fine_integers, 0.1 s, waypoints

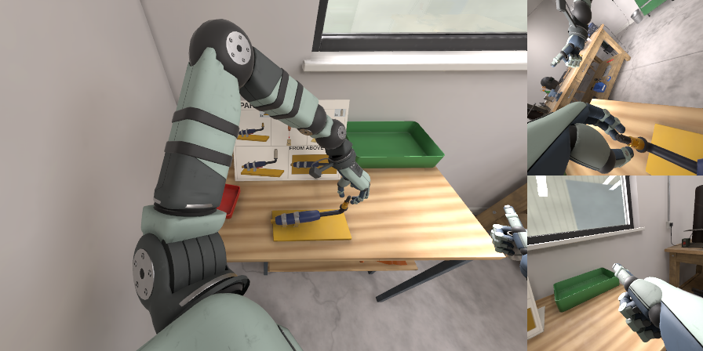R 597 -63 1070, 9 85 -51, 100 -6 7, 0, tips 55 80 67, 19 34 50, 5 31 48, -10 29 45. L 498 179 1010, 2 0 -100, -38 92 -1, 19, tips 12 -24 104, 20 -55 105, 5 -55 105, -8 -34 55. Base. Head 52 49. Camera 104 62 1487, 41 52 -75, 78 -62 0
59666,-6256,107016,-16388,-15998,-10051,0,5471,8003,6737,1921,3379,4965,453,3067,4811,-967,2863,4492,49830,17863,101024,-6072,30637,-27,1861,1214,-2379,10408,1995,-5475,10486,529,-5526,10524,-828,-3371,5526,0,0,0,8998,8490

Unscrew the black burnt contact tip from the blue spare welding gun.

59643,-6323,107039,-16264,-15978,-10034,84,5409,8033,6746,1965,3740,4721,440,3550,4500,-988,3099,4150,49716,17783,100884,4334,30961,81,1953,1214,-2390,10408,1984,-5531,10492,527,-5569,10516,-828,-3369,5567,14,4,1,8888,8469
